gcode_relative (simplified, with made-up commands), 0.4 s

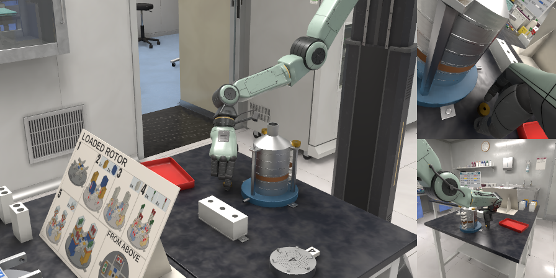R 699 -93 21, 0 0 -100, 82 57 0, 24, tips 19 26 149, 19 86 150, 8 53 86, -13 49 79. Base. Camera 1818 794 749, -70 -60 -38, -65 76 0

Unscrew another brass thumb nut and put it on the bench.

G91 G1 X0.6 Y-0.4 Z67.8 A-0.2 B-0.4 C-1.5 S23.7
M100 (middle) -0.6 -0.7 2.9
M100 (ring) 0.0 -0.2 1.0
